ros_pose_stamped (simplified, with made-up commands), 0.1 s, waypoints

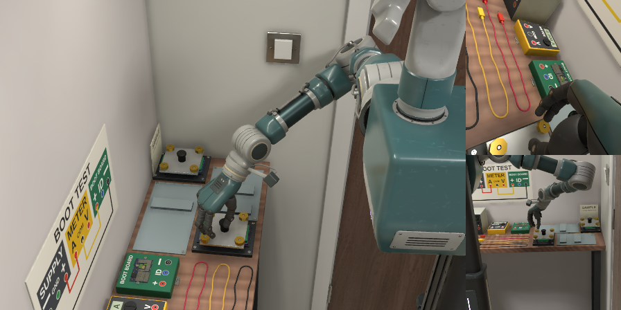R 382 -262 72, 0 0 -100, 78 62 0, 31, tips 15 24 124, 24 70 125, 6 70 126, -10 40 66, -21 39 59. Base. Camera 291 770 1108, 4 -78 -62, -100 -5 0
pose: {position: {x: 0.3823, y: -0.2616, z: 0.0717}, orientation: {x: 0.435, y: 0.900, z: -0.001, w: 0.001}}
gripper: {position: 0.0309}
thumb: {thumb_x: 0.0146, thumb_y: 0.0239, thumb_z: 0.1243}
index: {index_x: 0.0241, index_y: 0.0698, index_z: 0.1253}
middle: {middle_x: 0.0062, middle_y: 0.0698, middle_z: 0.1255}
ring: {ring_x: -0.0096, ring_y: 0.0404, ring_z: 0.0656}
little: {little_x: -0.0215, little_y: 0.0393, little_z: 0.0594}
base: {forward: 0.0000, left: 0.0000, turn_left: 0.000}

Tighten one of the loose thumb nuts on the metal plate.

pose: {position: {x: 0.3865, y: -0.2633, z: 0.0729}, orientation: {x: 0.365, y: 0.931, z: 0.006, w: 0.003}}
gripper: {position: 0.0311}
thumb: {thumb_x: 0.0148, thumb_y: 0.0239, thumb_z: 0.1243}
index: {index_x: 0.0235, index_y: 0.0702, index_z: 0.1246}
middle: {middle_x: 0.0062, middle_y: 0.0697, middle_z: 0.1260}
ring: {ring_x: -0.0096, ring_y: 0.0406, ring_z: 0.0656}
little: {little_x: -0.0209, little_y: 0.0396, little_z: 0.0586}
